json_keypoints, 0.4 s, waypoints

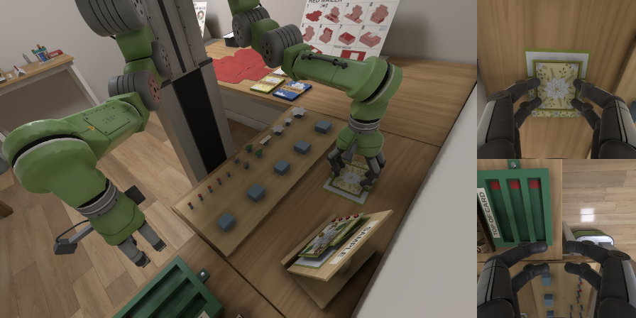R 388 -455 909, 0 4 -100, -100 -1 0, 22, tips 18 -19 131, 18 19 130, -18 19 131, -18 -19 130. L 591 19 828, 0 0 -100, -100 -9 0, 50, tips 18 33 147, 18 -33 147, -18 -33 147, -18 33 146. Base. Camera 731 -429 1312, -60 43 -67, 70 69 -18
{"right": {"points": [388.4, -459.2, 1029.2, 409.4, -454.9, 909.2, 367.2, -455.1, 909.3], "thumb": [18.4, -19.3, 130.7], "index": [18.4, 19.0, 130.4], "middle": [-18.4, 19.4, 130.9], "ring": [-18.4, -18.9, 130.2]}, "left": {"points": [590.7, 19.3, 948.1, 555.8, 16.2, 828.1, 625.9, 22.7, 828.1], "thumb": [18.3, 33.2, 146.7], "index": [18.4, -33.1, 146.6], "middle": [-18.4, -32.6, 146.8], "ring": [-18.4, 33.0, 146.5]}, "base": [0.0, 0.0, 0.000]}

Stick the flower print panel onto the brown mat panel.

{"right": {"points": [387.9, -459.1, 1029.4, 408.7, -454.8, 909.5, 366.9, -455.0, 909.5], "thumb": [18.4, -20.0, 130.9], "index": [18.4, 19.1, 130.4], "middle": [-18.4, 19.4, 130.1], "ring": [-18.4, -18.9, 130.1]}, "left": {"points": [590.3, 20.2, 931.5, 555.3, 17.1, 811.4, 625.5, 23.6, 811.5], "thumb": [18.3, 33.5, 146.7], "index": [18.4, -33.2, 146.5], "middle": [-18.4, -32.8, 146.8], "ring": [-18.4, 33.1, 146.4]}, "base": [0.1, 0.1, 0.000]}
